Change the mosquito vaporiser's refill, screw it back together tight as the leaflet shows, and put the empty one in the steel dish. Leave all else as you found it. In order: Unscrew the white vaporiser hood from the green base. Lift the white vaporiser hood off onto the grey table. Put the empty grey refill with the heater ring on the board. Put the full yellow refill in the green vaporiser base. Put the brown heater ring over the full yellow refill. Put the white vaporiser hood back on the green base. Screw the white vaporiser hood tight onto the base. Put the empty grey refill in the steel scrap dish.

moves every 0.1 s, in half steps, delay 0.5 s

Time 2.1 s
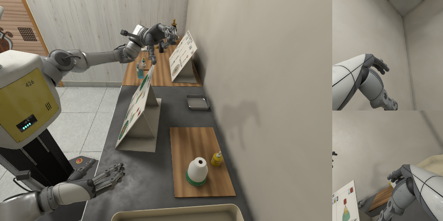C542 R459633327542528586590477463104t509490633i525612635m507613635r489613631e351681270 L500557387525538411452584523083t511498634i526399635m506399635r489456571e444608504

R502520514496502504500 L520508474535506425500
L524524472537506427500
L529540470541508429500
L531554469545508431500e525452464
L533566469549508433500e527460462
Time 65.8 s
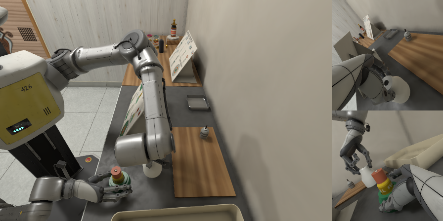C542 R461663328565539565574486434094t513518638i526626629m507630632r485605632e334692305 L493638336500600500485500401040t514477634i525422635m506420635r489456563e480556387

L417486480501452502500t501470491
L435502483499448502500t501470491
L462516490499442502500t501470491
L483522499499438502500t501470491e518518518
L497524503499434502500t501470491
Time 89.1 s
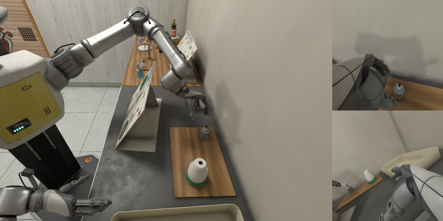C542 R447652314565539565574486434104t508486632i527642619m507630632r488620630e325688292 L551639396530585458419499441067t512491634i526407636m506408635r489457571e473555467

hold
L497498497
hold
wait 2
L502508493t501496500i500503500m500504500
L506522486t501495500i500504500m500505500
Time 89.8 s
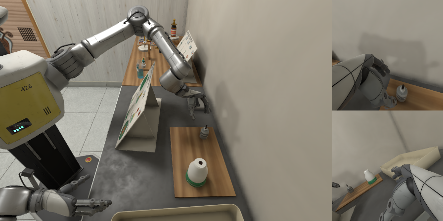C542 R447652314565539565574486434104t508486632i527642619m507630632r488620630e325688292 L551639397532585458420500439067t512491634i526407636m506408635r489457571e473555467

L514544475t501495500i500504500m500505500
L520560469t500499500i499500500m500501500e537520440
L522564467t500492499i499504499m500504499
L519556470t500499500i500501500m500501500
L511540480t500497500i500502500m500502500
L505522488t500502500m500499500
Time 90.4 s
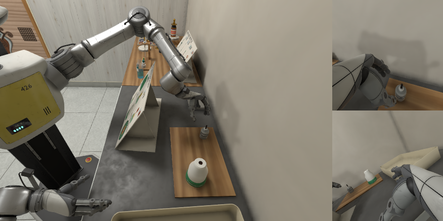C542 R447652314565539565574486434104t508486632i527642619m507630632r488620630e325688292 L552642395532585458420500439060t512487634i526410636m506412635r489457571e477557463

L501508496i500501500
Lt500502500
hold
L498496499
Lt500498500i500502500m500501500
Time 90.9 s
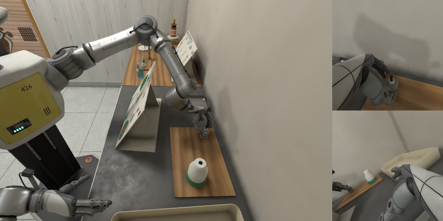C542 R447652314565539565574486434104t508486632i527642619m507630632r488620630e325688292 L557656388531585458420500439053t513483634i525413635m506414635r489457571e483562452

L498498499t501495500i500505500m500505500
L499500498t501492500i500508500m500508500
Lt502490501i500510500m500510501
Lt500501500i500501500m501500500
Lt500496499i500503499m500502499r500500499
Lt501490498i500506499m500505498r500500497
Lt501486498i499508499m500508499r500500497
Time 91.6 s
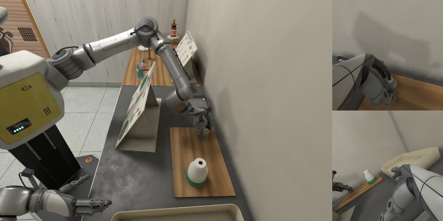C542 R447652314565539565574486434104t508486632i527642619m507630632r488620630e325688292 L558658387532585458420500439048t513481634i525417636m506417635r489457571e484563451

Lt501489498r500500497
L496486501t501488498i499507499m500506499r500500497
L497472505t501488498r500500497
L499462525502498499500t501488497r500499497
L500460550502496501500t501488497r500499497
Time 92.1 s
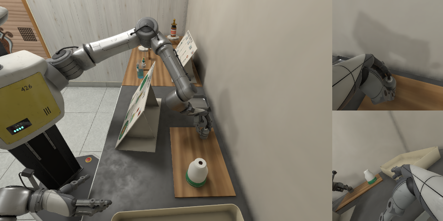C542 R447652314565539565574486434104t508486632i527642619m507630632r488620630e325688292 L558658387532585458420500439034t515474634i526424635m507424635r489457569e484563451

L500470581501494502500t501488497r500499497e472488556
L501482601500492500500t501488497
L503490613500490500500t501488497r500499498e463516581
L503490615501490502500t500488497e460518580
L502492618502490501500t500488498r500498499
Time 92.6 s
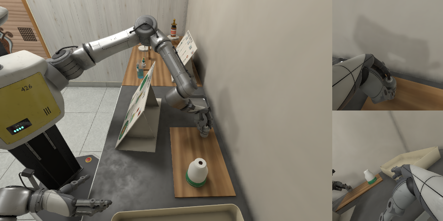C542 R447652314565539565574486434104t508486632i527642619m507630632r488620630e325688292 L558654389532585459421500439033t515474634i526425636m507424635r489456564e482561453

L501492616502492499500t500488498
L501492616502492499500t500488498
L501492616501490502500t501488497
L502494610501490502500t501488497
L501496599502492499500t501488497
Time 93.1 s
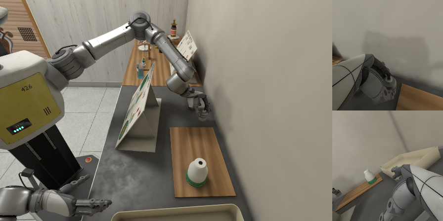C542 R447652314565539565574486434104t508486632i527642619m507630632r488620630e325688292 L559649418534586462426499433033t515474634i526425636m507424635r489455560e470562476

L500498575502494499500t500488497
L501500548t500488497
L500500521500498500500t500488498
Lt500488498
Lt500488498
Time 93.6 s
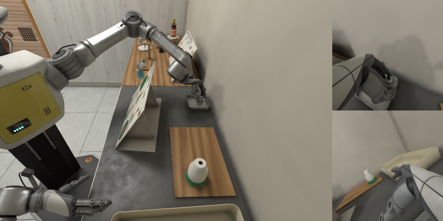C542 R447652314565539565574486434104t508486632i527642619m507630632r488620630e325688292 L560648445536587465431499427033t515474634i526425636m507424635r489453560e461564488

Lt500488497
L496498499t500488497
L498506499t500488497
L497514497t500488497
L498526494t500488497
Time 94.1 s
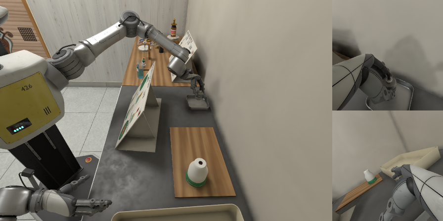C542 R447652314565539565574486434104t508486632i527642619m507630632r488620630e325688292 L560649457537587467433500425033t515474634i526425636m507424635r489453560e457566492

L498534494t500488498
L499534496t500488498
L497528497t500488498
L496518499t500488497
L496508499t500488497
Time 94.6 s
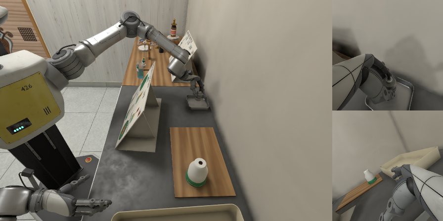C542 R447652314565539565574486434104t508486632i527642619m507630632r488620630e325688292 L560652456537587467433500425033t515474634i526425636m507424635r489453560e458566491

Lt500488497
L498498499t500488497
Lt500488498
Lt500488498
Lt500491499i500505499m500504499
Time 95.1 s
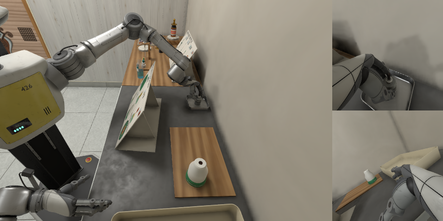C542 R447652314565539565574486434104t508486632i527642619m507630632r488620630e325688292 L560659456537587467433500425033t515474634i526425636m507424635r489453560e461567488

L498498499t500497500i500502500m500501500
L498500499t500500499i500499500m500499500
Lt500500499
Lt500501500i500499500m500499500
Lt500501500i500499500m500499500
L498496501t500503500i500497500m500497500
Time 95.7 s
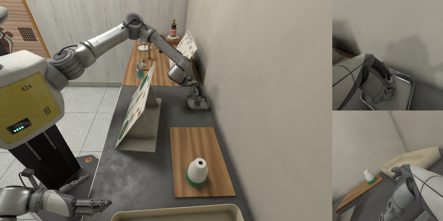C542 R447652314565539565574486434104t508486632i527642619m507630632r488620630e325688292 L560659456537587467433500425034t514475634i526425636m507424635r489453560e462567488

L498484501t499506500i500493500m500494500r500501503
L498470499t499509500i500490500m500491500r500501505
L496446499t498510500i500489500m500490500r500501506
L496426501t498510500i500490500m500490500r500501506
L491412505r500501505
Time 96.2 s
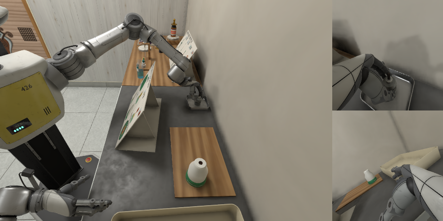C542 R447652314565539565574486434104t508486632i527642619m507630632r488620630e325688292 L560659456537587467433500425039t514477634i526422636m507422635r489453560e462567488

L484408511r500502504
L476410519t500501500
L469416523
L473434522
L482456516
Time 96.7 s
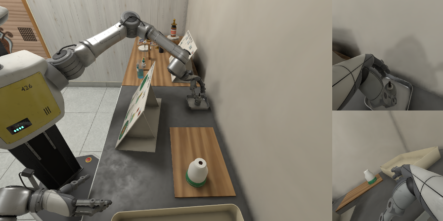C542 R447652314565539565574486434104t508486632i527642619m507630632r488620630e325688292 L560645456537587467433500425068t512491634i526407636m507407636r489455569e455566493

L490480507
hold
hold
L498496499
hold
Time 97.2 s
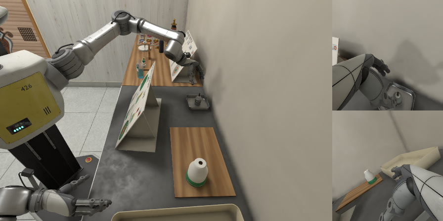C542 R447652314565539565574486434104t508486632i527642619m507630632r488620630e325688292 L554628461537587467433500425070t512492634i526406636m507407636r489457571e445566500

hold
hold
hold
hold
hold
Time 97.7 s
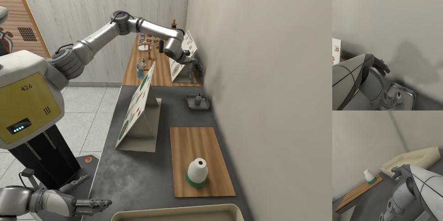C542 R447652314565539565574486434104t508486632i527642619m507630632r488620630e325688292 L554626461537587467433500425070t512492634i526406636m507407636r489457571e443566502

hold
hold
hold
hold
hold
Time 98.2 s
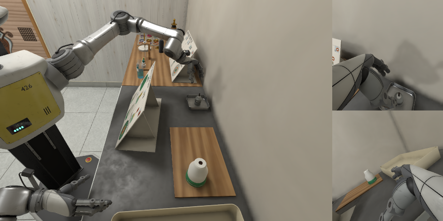C542 R447652314565539565574486434104t508486632i527642619m507630632r488620630e325688292 L554626461537587467433500425070t512492634i526406636m507407636r489457571e443566502

done
